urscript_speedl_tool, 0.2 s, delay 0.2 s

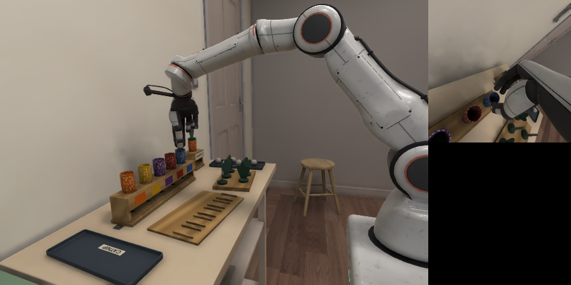R -141 181 941, 0 100 0, -14 0 99, 35, tips 21 38 177, 33 95 178, 9 94 178, -14 57 93, -31 56 85. Base. Camera 1103, -1 19 98, 100 4 0

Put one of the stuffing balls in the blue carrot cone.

speedl(in_tool([-0.116, 0.063, -0.008, 0.01, 0.06, 0.10]), a=5)
rq_move(190)
set_thumb([0.000, 0.000, 0.000])
set_index([0.000, 0.000, 0.000])
set_middle([0.000, 0.000, 0.000])
set_ring([0.000, 0.000, 0.000])
set_little([0.000, 0.000, 0.000])
set_base([0.000, 0.000, 0.00])
